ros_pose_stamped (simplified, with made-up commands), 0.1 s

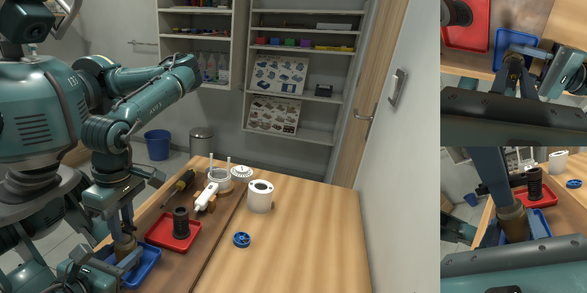R 367 -93 67, -2 98 -21, 100 2 -1, 45. L 367 -95 123, 0 0 -100, 0 -100 0, 23. Base. Camera 691 -402 508, -32 84 -43, 93 37 3
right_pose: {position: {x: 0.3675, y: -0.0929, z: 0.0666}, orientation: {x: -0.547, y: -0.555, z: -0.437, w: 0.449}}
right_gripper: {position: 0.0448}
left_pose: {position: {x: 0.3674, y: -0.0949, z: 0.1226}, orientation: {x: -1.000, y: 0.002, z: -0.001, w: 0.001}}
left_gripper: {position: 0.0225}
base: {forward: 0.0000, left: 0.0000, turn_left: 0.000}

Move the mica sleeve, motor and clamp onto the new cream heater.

right_pose: {position: {x: 0.3675, y: -0.0929, z: 0.0663}, orientation: {x: -0.547, y: -0.555, z: -0.437, w: 0.449}}
right_gripper: {position: 0.0329}
left_pose: {position: {x: 0.3674, y: -0.0949, z: 0.1116}, orientation: {x: -1.000, y: 0.002, z: 0.000, w: 0.001}}
left_gripper: {position: 0.0104}
base: {forward: -0.0001, left: -0.0001, turn_left: 0.000}
